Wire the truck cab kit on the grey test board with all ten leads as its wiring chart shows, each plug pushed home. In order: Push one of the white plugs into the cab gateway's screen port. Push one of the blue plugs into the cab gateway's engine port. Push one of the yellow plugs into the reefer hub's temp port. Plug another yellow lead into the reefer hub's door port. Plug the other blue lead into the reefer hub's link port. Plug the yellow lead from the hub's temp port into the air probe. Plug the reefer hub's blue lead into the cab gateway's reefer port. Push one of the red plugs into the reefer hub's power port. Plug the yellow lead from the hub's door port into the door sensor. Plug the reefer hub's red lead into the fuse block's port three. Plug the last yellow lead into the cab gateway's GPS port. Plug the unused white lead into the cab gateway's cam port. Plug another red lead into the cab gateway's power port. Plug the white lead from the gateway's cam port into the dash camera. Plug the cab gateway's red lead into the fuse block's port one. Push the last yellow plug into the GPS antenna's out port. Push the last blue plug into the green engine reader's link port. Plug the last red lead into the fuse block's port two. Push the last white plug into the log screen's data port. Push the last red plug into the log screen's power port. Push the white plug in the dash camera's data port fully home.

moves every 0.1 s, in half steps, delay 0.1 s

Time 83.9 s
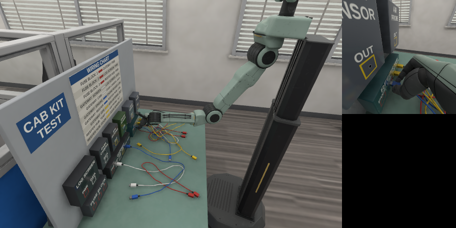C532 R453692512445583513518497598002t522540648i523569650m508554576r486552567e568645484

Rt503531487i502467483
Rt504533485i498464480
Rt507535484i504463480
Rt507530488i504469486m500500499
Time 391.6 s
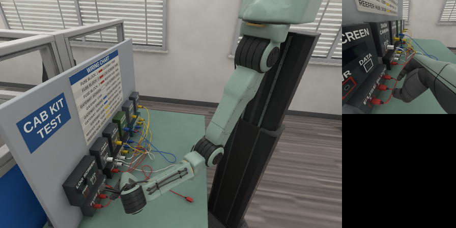C532 R447681375444582511520500598015t519532648i520580650m508552590r487549579e545632389

hold
hold
hold
hold
R537506520500494500500t500499500i500501500
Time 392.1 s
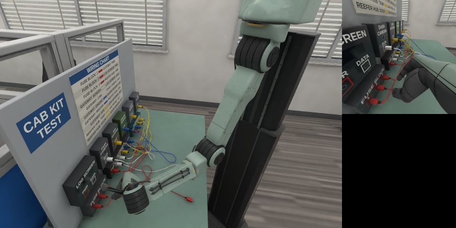C532 R448680375444582512520500598015t519532648i520580650m508552590r487549579e546632389

R572510539500488502500
R585512548502486502500
R583510550502486502500
R571516553500486500500
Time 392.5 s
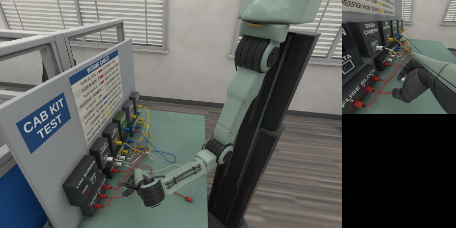C532 R461682381443582508513500599016t519531648i520581650m508552590r487549579e559638400

R558520557500486500500
R540526557500488500500
R525530553500488500500
R513532543500490500500
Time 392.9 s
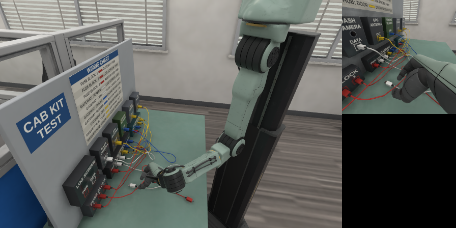C532 R473686392443582502503500600016t519531648i520581650m508552590r487549579e577640414

R506530530500494500500
R502520516500496500500
hold
hold
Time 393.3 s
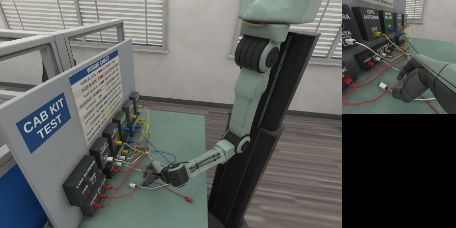C532 R475692400443582498497500600016t519531648i520581650m508552590r487549579e584640418

hold
hold
R469500496500512500500t500501500i500498500
R438504492500524500500t500502500i500497500
R434508490500526500500t501508498i501492498m500500497r500500498
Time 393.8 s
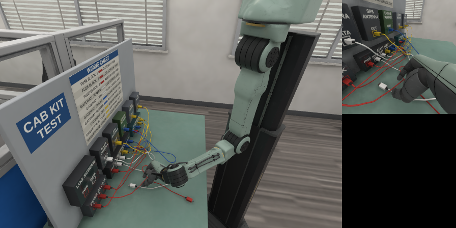C532 R473692400443582500500500600016t519531648i520580650m508552590r487549579e581640416

R446514491502520500500t501500500i500499500m500500499r500500501
R471524496500512500500t500499500i500502500m500500501r500500501
R492532501i499504501m500500502
R502528502500500500500
